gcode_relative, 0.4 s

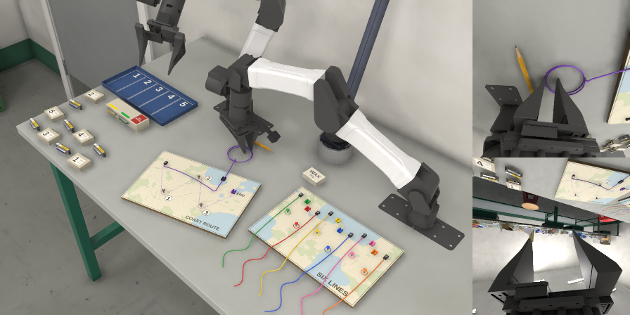R 278 -408 228, 74 34 -58, -54 81 -22, 75. L 168 -177 13, -6 -12 -99, 98 -21 -3, 20. Camera 958 584 951, -52 -53 -66, -71 71 -1

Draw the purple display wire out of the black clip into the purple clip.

T2 G91 G1 X1.1 Y-0.4 Z-0.2 A-0.1 B-0.3 C-0.1 S7.0
